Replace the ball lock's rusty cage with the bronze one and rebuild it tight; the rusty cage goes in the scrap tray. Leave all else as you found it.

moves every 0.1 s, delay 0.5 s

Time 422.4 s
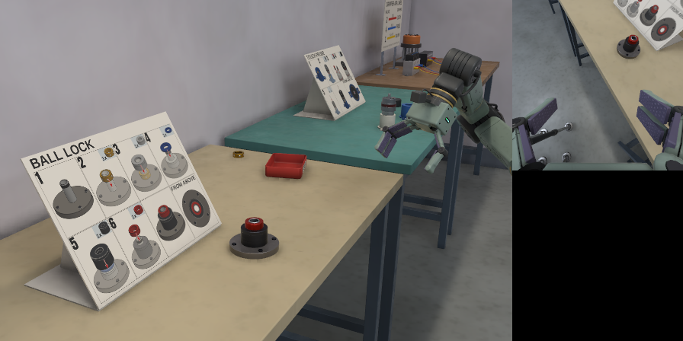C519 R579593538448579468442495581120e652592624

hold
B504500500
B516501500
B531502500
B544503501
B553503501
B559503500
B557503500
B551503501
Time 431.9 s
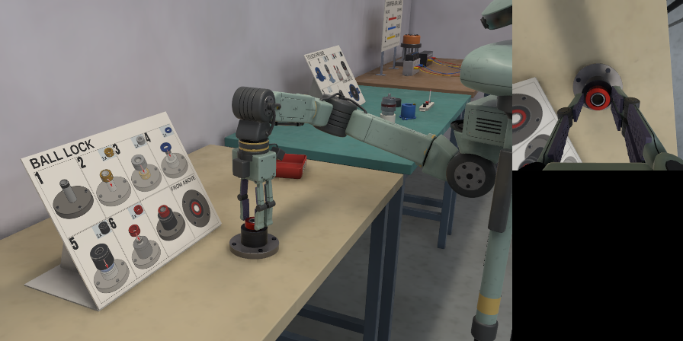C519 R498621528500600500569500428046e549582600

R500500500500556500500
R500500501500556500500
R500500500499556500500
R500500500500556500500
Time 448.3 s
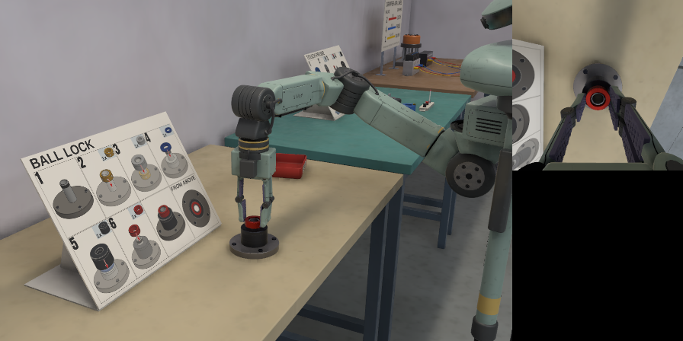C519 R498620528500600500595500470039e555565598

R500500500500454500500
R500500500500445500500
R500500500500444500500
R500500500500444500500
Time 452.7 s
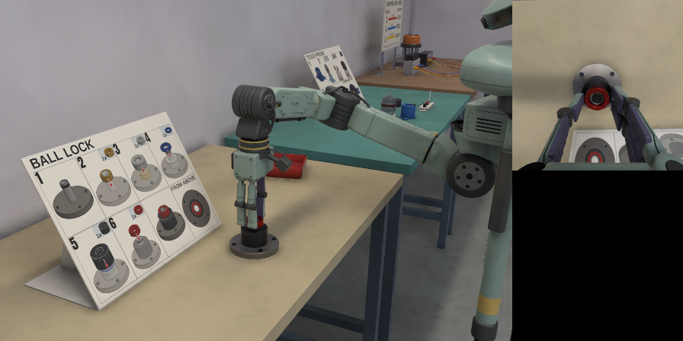C519 R498620528500600500443500418046e551576599

R500500500500556500500
R500500500500555500500e499504501
R500500500500556500500
R500501500500555500500e501498500
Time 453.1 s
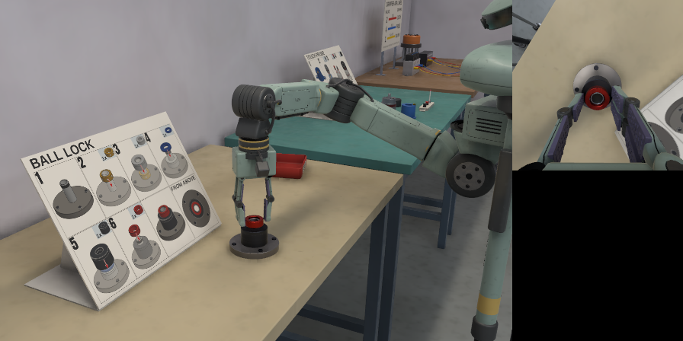C519 R498620528500600500401500487046e553571599

R500500500500556500500e499502501
R500500500500556500500
R500500500500555500500e500500500
R500499500501555500500e499502499
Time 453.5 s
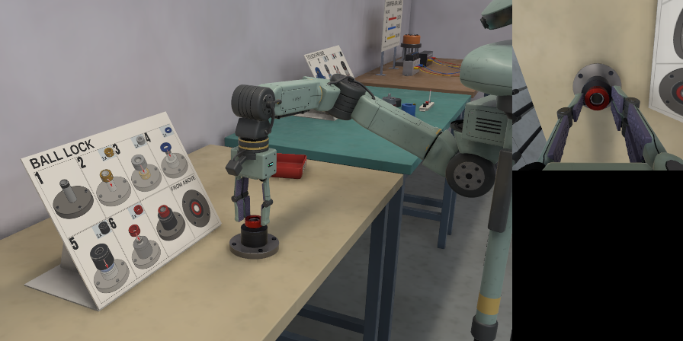C519 R498620528500600500423500564046e553570599

R500500500500556500500
R500500500500555500500e500501501
R500500500500556500500e499502500
R500501500500557500500e500499499
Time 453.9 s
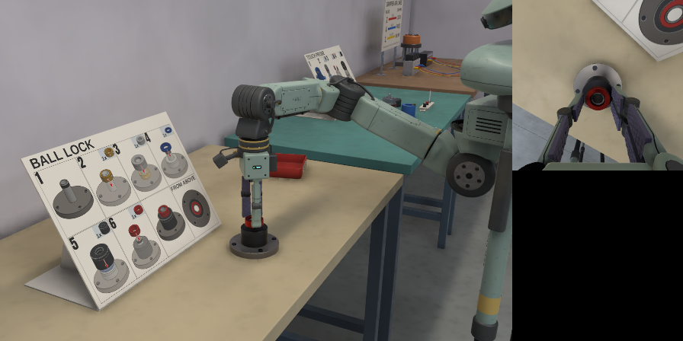C519 R498620528500600500494500600046e553570599

R500500500501556500500e500500500
R501499500500557500500
R500500500500552500484
R500500501500535500500
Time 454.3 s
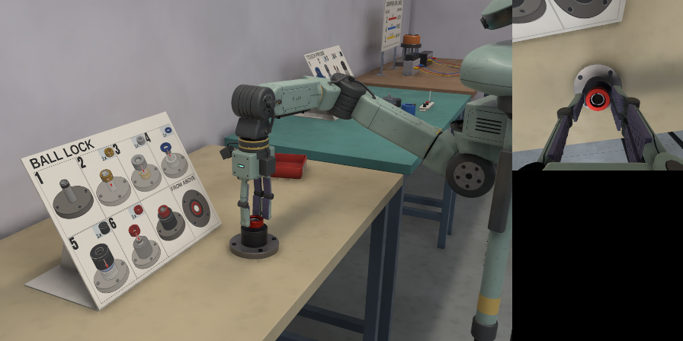C519 R498620528500600500569500573046e553570599

R500500500500515500500
hold
hold
R499500500500479500500e496509501
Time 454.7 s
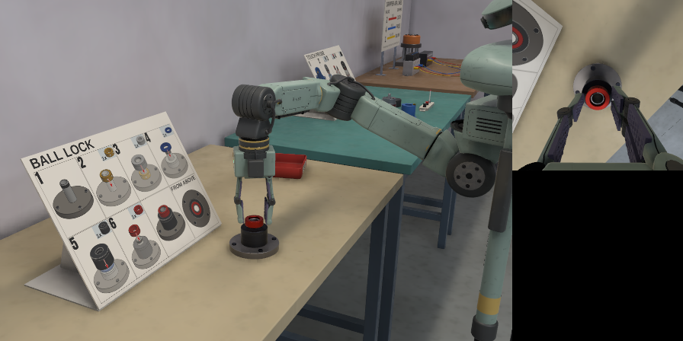C519 R498620528500600500600500499046e553569599

R499500500500458500500
R499500500500449500500
R500499500500448500500
R500499500500449500500
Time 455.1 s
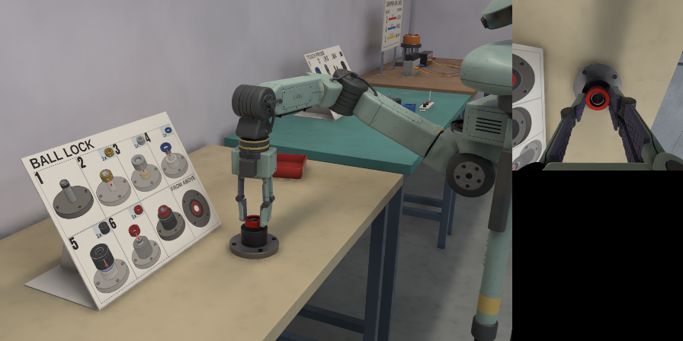C519 R498620528500600500594500467039e554567598

R500499500500449500500
R500499500500449500500
R500499500500449500500
R500499500500449500500e495513500
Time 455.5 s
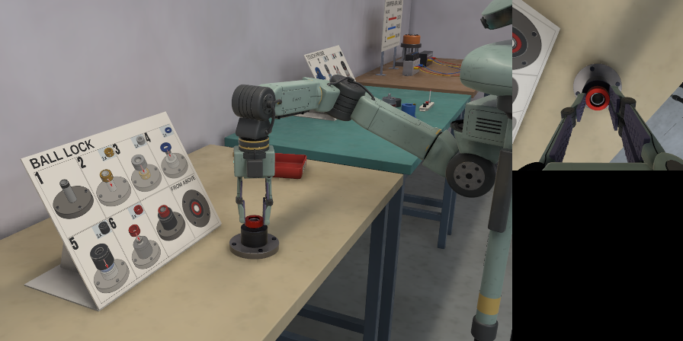C519 R498620528500600500599500515038e553571599

R500499500500450500500
R500498500500449500500
R500498500500449500500e500501500
R500498500500449500500e502495500
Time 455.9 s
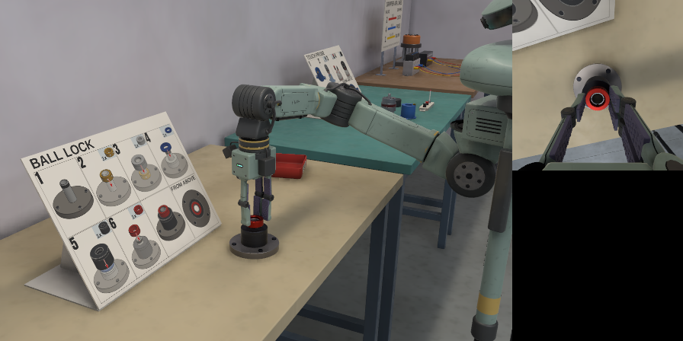C519 R498620528500600500562500579038e551575599

R500498500500449500500
R500498500500448500500
R500498500500449500500e501496500
R500498500500449500500
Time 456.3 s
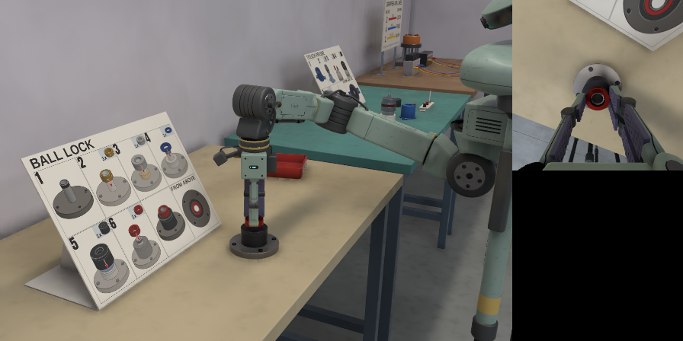C519 R498620528500600500492500600038e549580599

R500498501500452500500
R500501500500471499500
hold
R500500500500498500500
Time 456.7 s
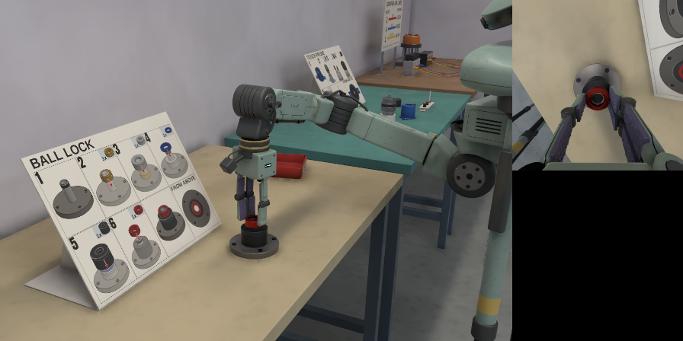C519 R498620528500600500426500567038e549580599

hold
hold
R500493500
R501486500500501500500
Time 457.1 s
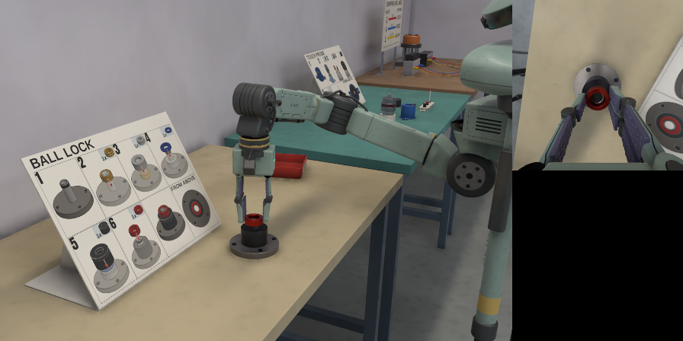C519 R498619528500600500401500511038e549580599

R508483502500506500500
R517486505500512500500
R532493510500515500500
R544499513500517500500
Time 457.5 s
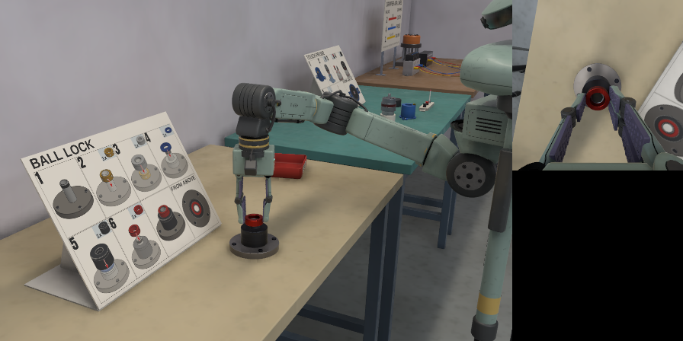C519 R498619528500600500400500509038e549580599

R547506514500518499500
R543513512500519499500
R530527509500519498500
R517537505500518498500
